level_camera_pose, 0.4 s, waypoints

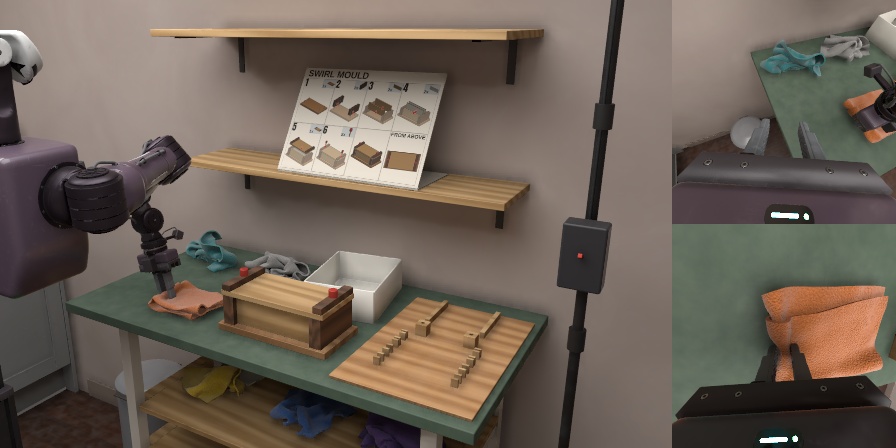R -461 706 1606, 21 97 -12, 85 -24 -46, 19. L -676 541 1763, 59 70 39, 55 0 -83, 41. Base. Camera 1588, 0 30 95, 100 0 0
R385677651521597488585476454019 L331635691559570539555500417041 B500500500

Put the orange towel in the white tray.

R386677651521597488585476454008
